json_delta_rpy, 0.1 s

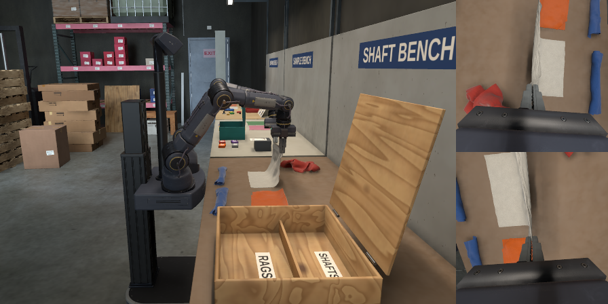R 555 -107 986, 0 8 -100, 100 0 -1, 2. L 555 124 986, 0 -43 -90, -100 0 1, 2. Base. Camera 287 -1751 1374, 1 97 -23, 100 -1 -1

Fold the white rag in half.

{"right": {"position": {"x": 7.6, "y": 0.1, "z": -5.2}, "grip": 0.01}, "left": {"position": {"x": 7.3, "y": 0.2, "z": -5.9}}}
